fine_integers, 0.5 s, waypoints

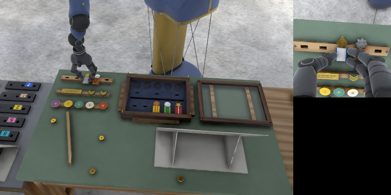R 181 -911 48, 0 0 -100, 64 77 0, 26, tips 0 -25 176, 15 24 178, -15 23 178. Base. Camera 1185 -1227 1094, -51 38 -78, 59 81 1
18099,-91108,4806,-10715,-29476,-10,2561,0,-2461,17643,1517,2355,17791,-1517,2345,17818,0,0,0

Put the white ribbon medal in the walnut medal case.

18099,-91108,4606,-10669,-29506,-43,2322,0,-2251,17641,1517,2146,17791,-1517,2141,17820,-22,2,-5
